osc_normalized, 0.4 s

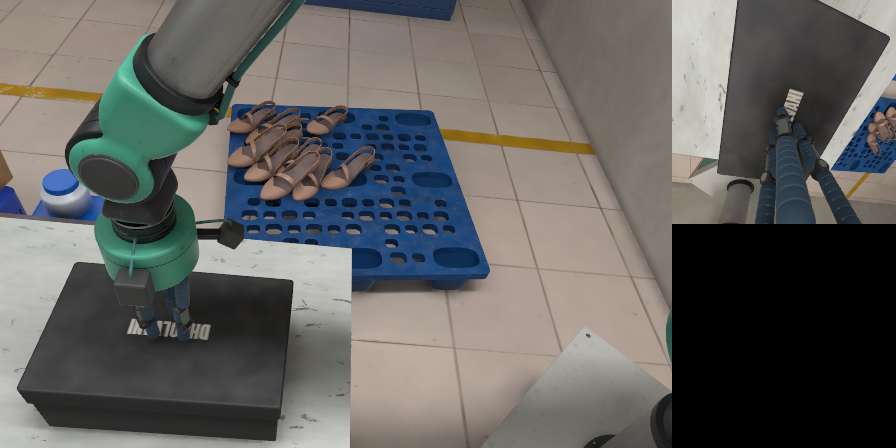R 556 -613 720, 0 0 -100, 26 -96 0, 30. Camera 699 -237 1335, -52 -44 -73, -72 68 10

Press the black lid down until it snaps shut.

[-0.112, -0.119, 0.432, -0.006, -0.005, 0.001, -0.67]
